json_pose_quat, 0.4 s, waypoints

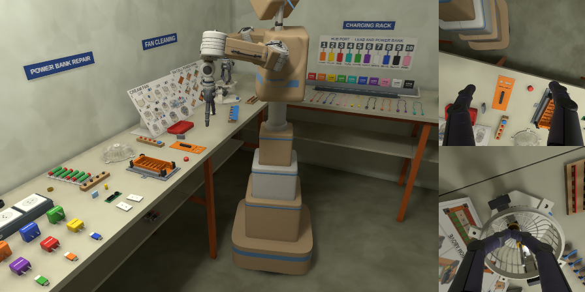R 392 -603 979, 1 0 -100, -81 59 0, 0, tips 0 -8 144, 0 4 143. L 315 277 1049, 1 0 -100, 0 100 0, 126, tips 0 75 146, 0 -74 147. Base. Camera -3 1596 1587, 19 -87 -46, -98 -19 -4
{"right": {"position": [0.392, -0.603, 0.979], "rotation": [0.004, -0.453, 0.892, 0.000], "gripper": 0.000, "thumb": [0.000, -0.008, 0.144], "index": [0.000, 0.004, 0.143]}, "left": {"position": [0.315, 0.277, 1.049], "rotation": [0.003, 0.001, 1.000, -0.001], "gripper": 0.126, "thumb": [0.000, 0.075, 0.146], "index": [0.000, -0.074, 0.147]}, "base": [0.000, 0.000, 0.000]}

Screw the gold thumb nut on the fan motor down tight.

{"right": {"position": [0.389, -0.603, 0.982], "rotation": [0.000, -0.147, 0.989, 0.002], "gripper": 0.004, "thumb": [0.000, -0.010, 0.146], "index": [0.000, 0.010, 0.146]}, "left": {"position": [0.314, 0.277, 1.049]}}
